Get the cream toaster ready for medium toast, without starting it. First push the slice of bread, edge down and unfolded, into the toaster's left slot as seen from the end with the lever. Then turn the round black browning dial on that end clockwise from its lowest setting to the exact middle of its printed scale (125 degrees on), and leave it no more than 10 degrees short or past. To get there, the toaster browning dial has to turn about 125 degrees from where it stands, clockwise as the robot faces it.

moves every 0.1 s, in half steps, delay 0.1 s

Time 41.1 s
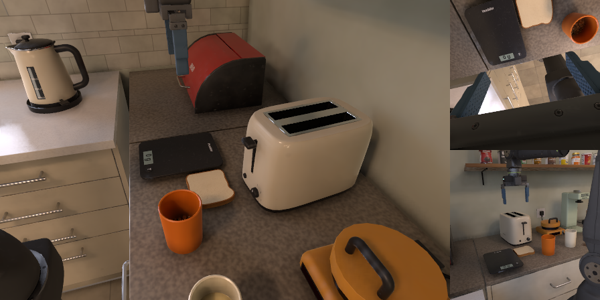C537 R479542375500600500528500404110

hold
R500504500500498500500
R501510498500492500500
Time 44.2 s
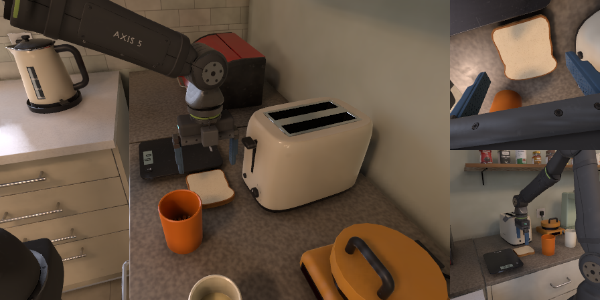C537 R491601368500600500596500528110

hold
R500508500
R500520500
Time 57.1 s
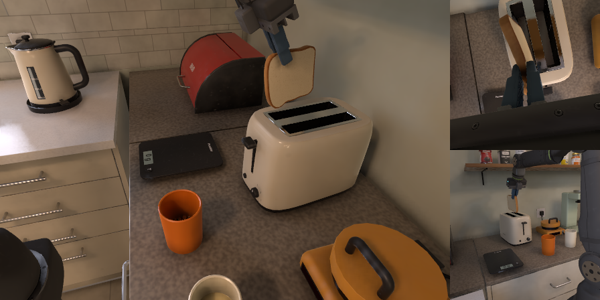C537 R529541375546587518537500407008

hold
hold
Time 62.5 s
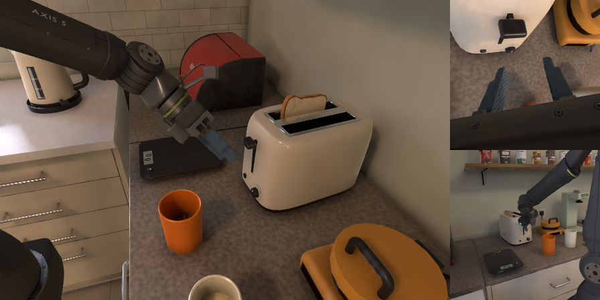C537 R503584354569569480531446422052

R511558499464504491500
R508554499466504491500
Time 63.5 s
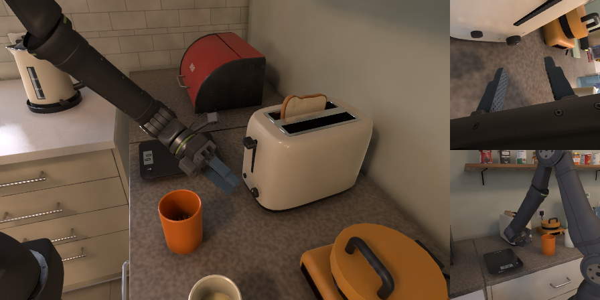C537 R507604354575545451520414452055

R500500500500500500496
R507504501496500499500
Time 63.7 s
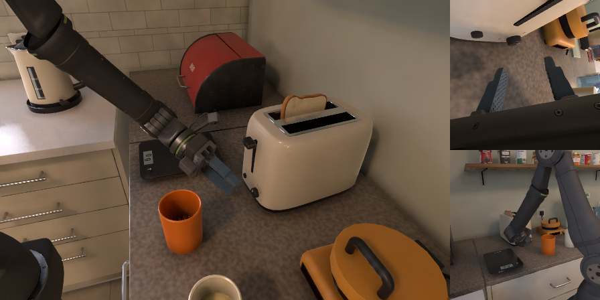C537 R506604354574545451520415452055

R513508503491500495485
R519512505485500493500
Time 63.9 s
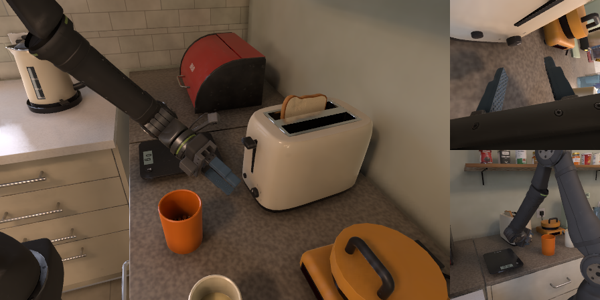C537 R507604354575544450519414453055

R526516506481502492494
R529514503482502493500
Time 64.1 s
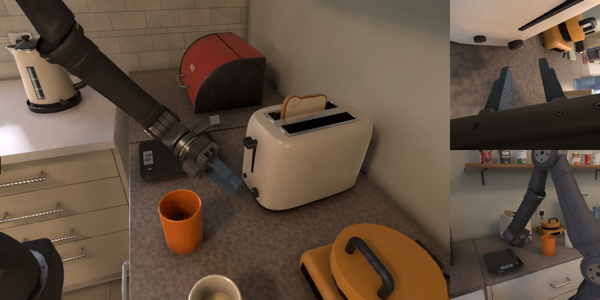C537 R509606354576539448517411458040

R526512500487500494500
R523510498
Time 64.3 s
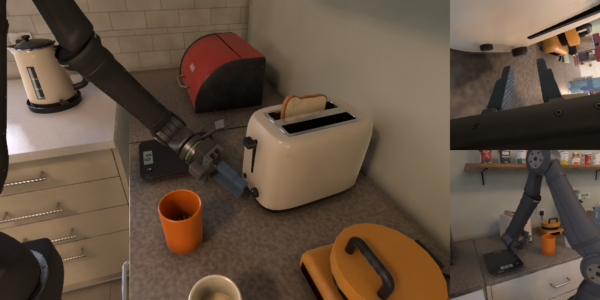C537 R512607354576534445515408464035

R519508495
R513504493
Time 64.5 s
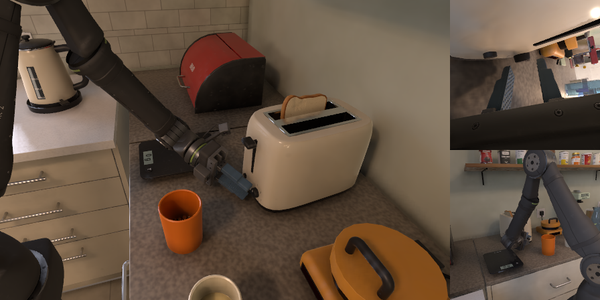C537 R515608354577531444513407467035

R509502495
hold
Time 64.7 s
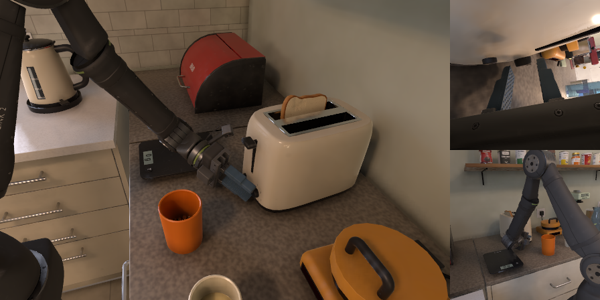C537 R516609353577531444513407467035

R502502501
R499500502500500500478
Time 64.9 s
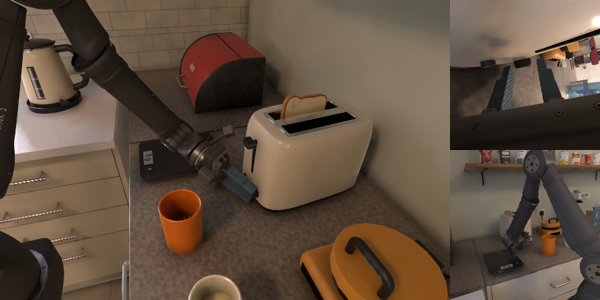C537 R517609353577531444513407467035

R500500500
hold
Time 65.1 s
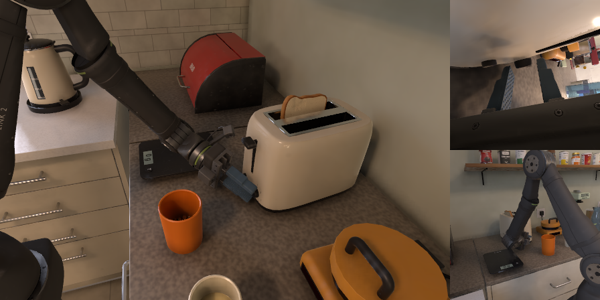C537 R517609353577531444513407467035

hold
hold
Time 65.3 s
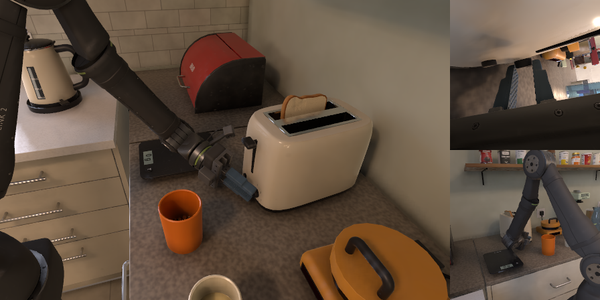C537 R517609353577531444513407466023

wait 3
R500500500504500501500
R500500500512500504500
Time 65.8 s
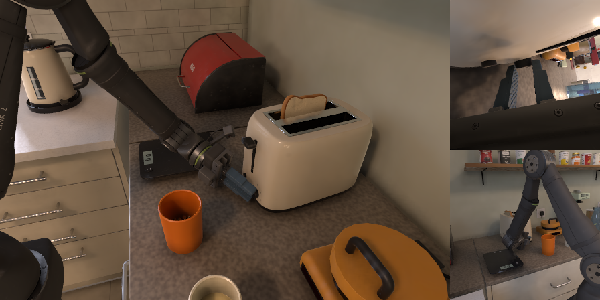C537 R517609353577531444513407466023

R499500502521498509500
R500500500528496510500
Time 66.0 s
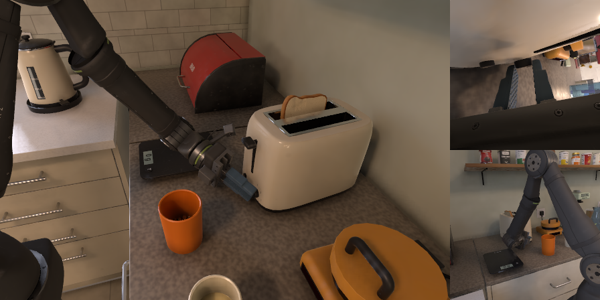C537 R517609353576536446516409461023

R500502500534494509500
R500502500536494509500
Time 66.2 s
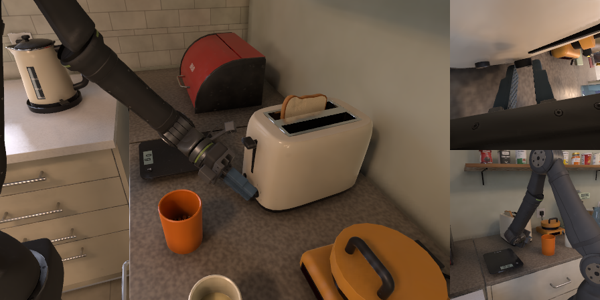C537 R517609353575545452520415451023

R500502500535494511500
R500502500535496511500
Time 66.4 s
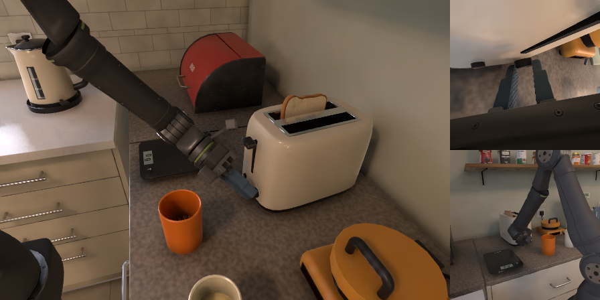C537 R517610353574554461524424440023

R499500502534498512500
R499502502535500513500
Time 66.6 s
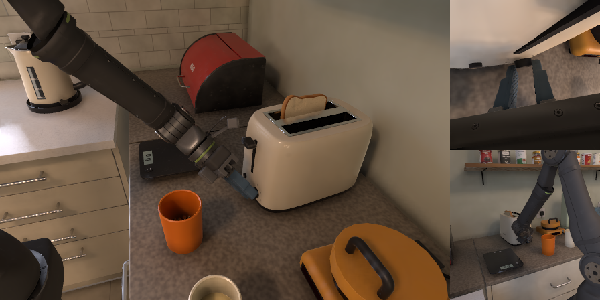C537 R517610354572562470528433431023

R499502502534500515500
R500502500531500512500
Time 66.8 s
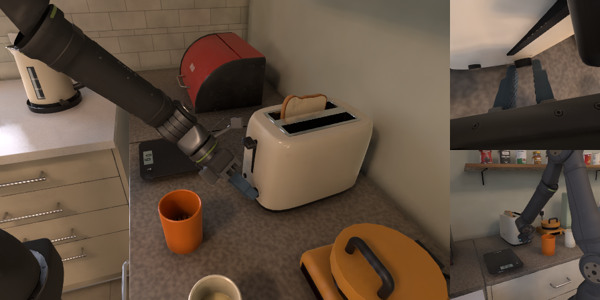C537 R517610354569569479531445423023

R500500500524500509500
R500500500516500505510
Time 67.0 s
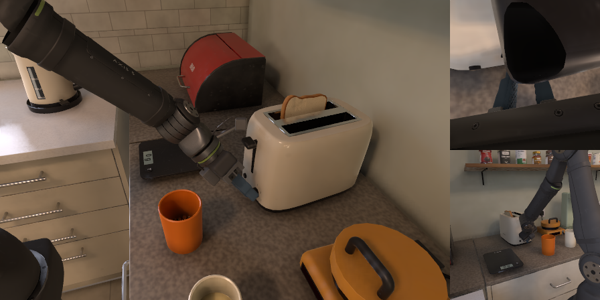C537 R517610354566574487534455417023

hold
hold
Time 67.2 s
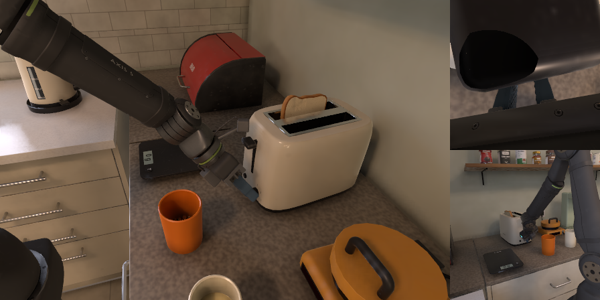C537 R517610354564576491535460415023

hold
hold
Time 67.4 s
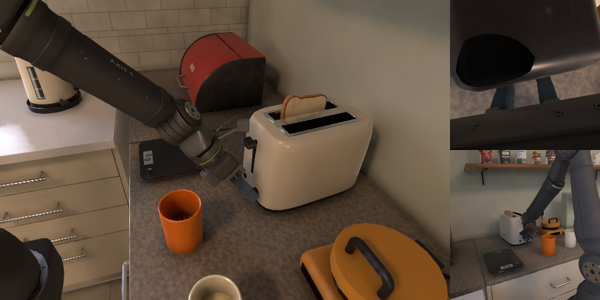C537 R517610354565576491534460415033

hold
hold
R500500500494500498500
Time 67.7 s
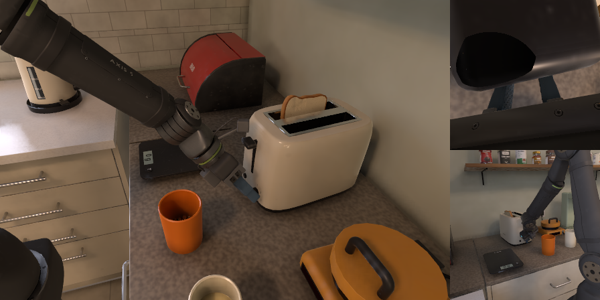C537 R517610354565576490534460415033

R500500500488500496500
R500500500478500492500
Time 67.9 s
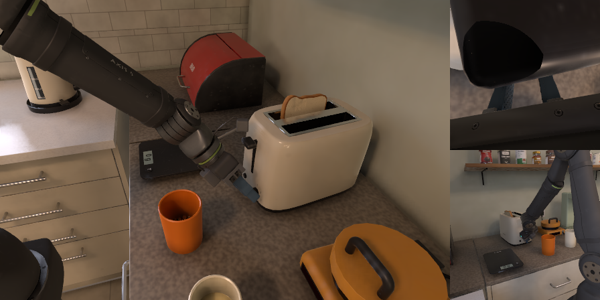C537 R517610354565575488534457416033

R501500498470500489500
R501498498466500485500
